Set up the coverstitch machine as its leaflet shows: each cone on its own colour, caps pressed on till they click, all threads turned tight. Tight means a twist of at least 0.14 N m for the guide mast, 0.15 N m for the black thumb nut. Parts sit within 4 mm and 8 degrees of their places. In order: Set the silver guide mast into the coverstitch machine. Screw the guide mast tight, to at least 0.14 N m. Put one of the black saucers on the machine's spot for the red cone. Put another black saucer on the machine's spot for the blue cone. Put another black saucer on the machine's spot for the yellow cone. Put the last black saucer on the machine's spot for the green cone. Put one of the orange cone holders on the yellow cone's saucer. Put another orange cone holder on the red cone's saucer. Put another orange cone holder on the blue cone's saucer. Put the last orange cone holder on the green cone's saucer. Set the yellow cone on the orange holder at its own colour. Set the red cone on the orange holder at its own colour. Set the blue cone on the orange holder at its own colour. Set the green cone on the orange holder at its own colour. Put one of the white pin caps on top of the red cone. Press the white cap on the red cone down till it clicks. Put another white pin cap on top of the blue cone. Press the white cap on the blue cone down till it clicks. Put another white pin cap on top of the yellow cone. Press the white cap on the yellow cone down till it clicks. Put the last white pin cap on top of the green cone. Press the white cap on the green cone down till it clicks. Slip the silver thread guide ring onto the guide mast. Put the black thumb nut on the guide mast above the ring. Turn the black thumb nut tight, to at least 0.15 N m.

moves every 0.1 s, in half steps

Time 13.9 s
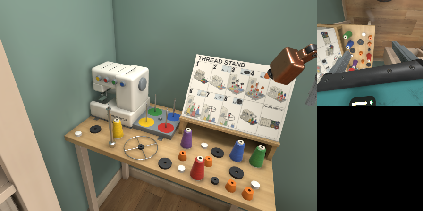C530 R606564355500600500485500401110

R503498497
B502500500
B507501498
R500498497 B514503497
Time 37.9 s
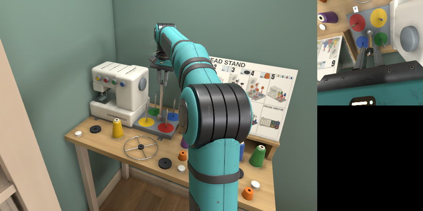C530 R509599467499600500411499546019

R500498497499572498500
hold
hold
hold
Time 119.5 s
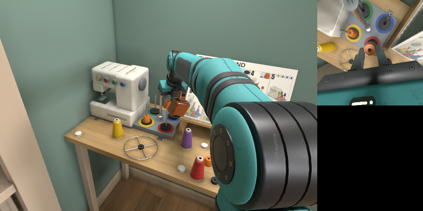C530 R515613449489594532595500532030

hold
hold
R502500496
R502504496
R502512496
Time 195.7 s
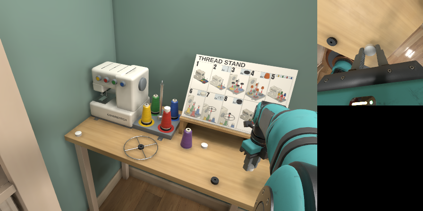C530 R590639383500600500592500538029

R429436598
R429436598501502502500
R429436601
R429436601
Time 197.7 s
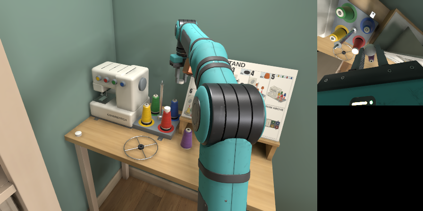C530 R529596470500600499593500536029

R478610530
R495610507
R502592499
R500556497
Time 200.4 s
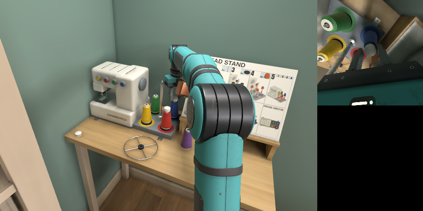C530 R526621474501600499593500537038

R502476496
R502460496
R502462496
R500478497
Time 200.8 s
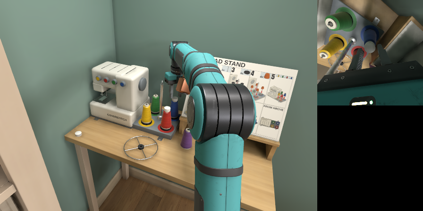C530 R527617474501600499593500537038

R500492497
hold
R500496497501500502462
hold
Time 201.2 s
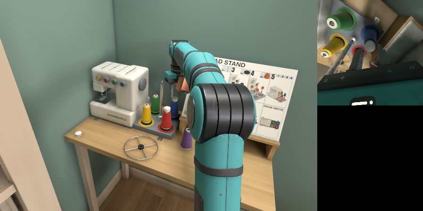C530 R526616474500600499593500537026

hold
R502496499500500500500
R500498497
R500508497
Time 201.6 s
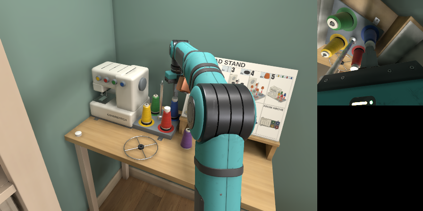C530 R526616474500600499593500537000

R502518496
R503524497
R503526497
R500526497
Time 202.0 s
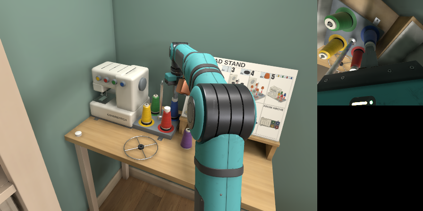C530 R526619474500600500593500537000

R500532497
hold
hold
hold
R502500499
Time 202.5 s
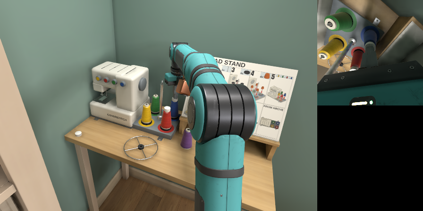C530 R526619474500600500593500537000

R502464499
R502420499
R503380492
R507366475504502502500
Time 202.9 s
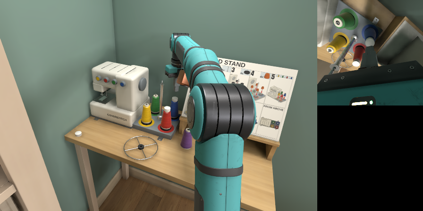C530 R527606474500600499593500537000

R515382456507506502500
R524422427512512505500
R534466405518516506540
R539516395522520507540
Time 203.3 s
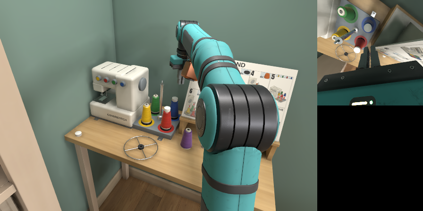C530 R531594462498600507595500530016

R540548397526522506537
R544568404529522506500
R550574409531524505500
R560574414531524505500
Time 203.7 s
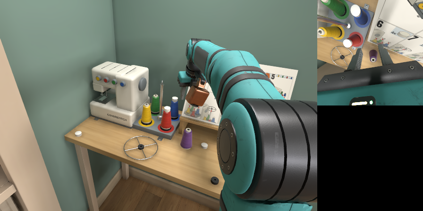C530 R538606446496597525599500517043

R568574420530524504500
R575574425527524503500
R577576428525522502500
R577580430521518500500
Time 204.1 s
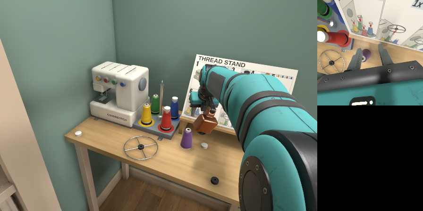C530 R551619433498591541600500503043

R574586436518514500500
R554600453510510499500
R532612472506506500500
R512608490
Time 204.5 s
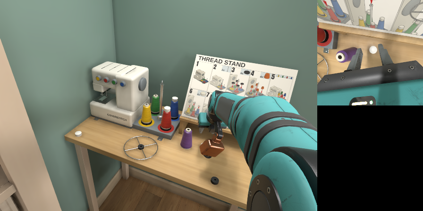C530 R559637426501588547600500498043

R505590496
R502552496
R502524496
hold
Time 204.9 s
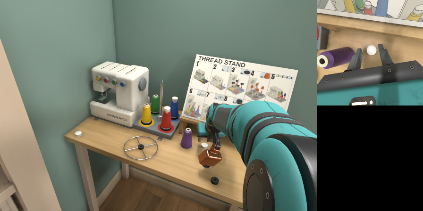C530 R560647426501588547600500497043

hold
hold
R502514499
R502528499
R502538499
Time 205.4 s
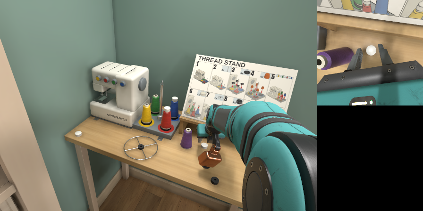C530 R560649426501588547600500497043

R502534499
R502520499
R500508497
hold
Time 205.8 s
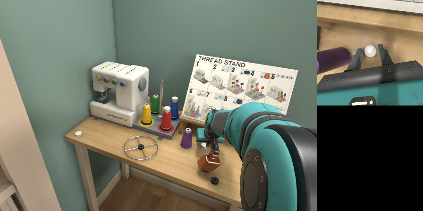C530 R560654426501588547600500497043

R500498497
R502498499500500500460
R502498499500500500460
R502498499500500500469
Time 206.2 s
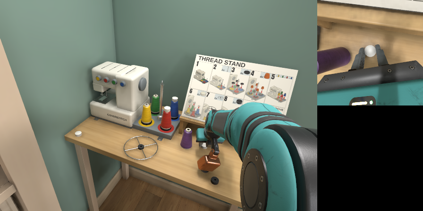C530 R560654426501588547600500497029

hold
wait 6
R499478498
R499454498
R499414498
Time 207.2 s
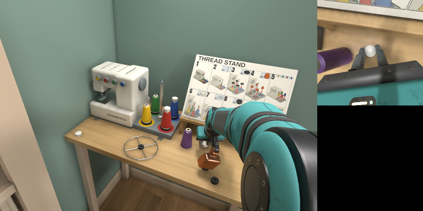C530 R560650426501589546600500497029

R496388501502498499500
R472380514502494499500
R443390529500486500500
R413408543500478500500
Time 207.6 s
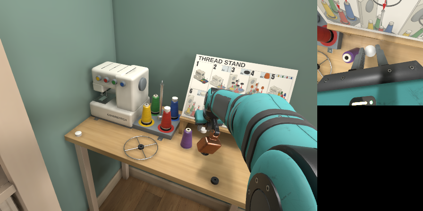C530 R554631429500589546600500502029

R397424552501472502500
R387432556501470502500
R383434557501468502500
R383436557501468502500
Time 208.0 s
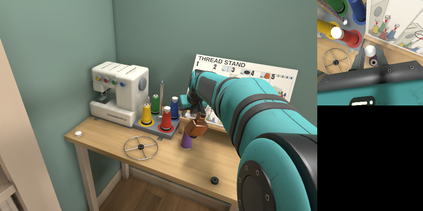C530 R535619439492589545598499519029

R381438558501468502500
R381444558501472502500
R379450559501474502500
R379454559501480502500
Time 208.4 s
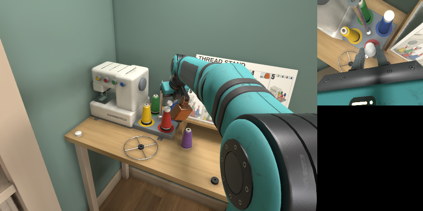C530 R514610449484589543594500535029

R379460559501484502500
R383484557501490502500
R390514553501494502500
R419546538501496502500
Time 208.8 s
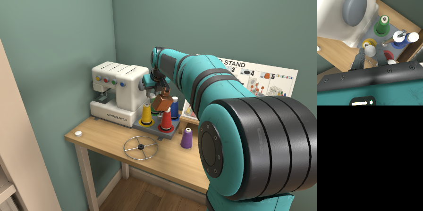C530 R494609459482589543591500540029

R453560522
R482546507
R497524500
R500506497
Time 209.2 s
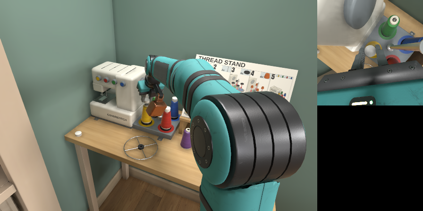C530 R490617461481588543591500541029

hold
hold
R502502496
R502506496499500498500
R502510496
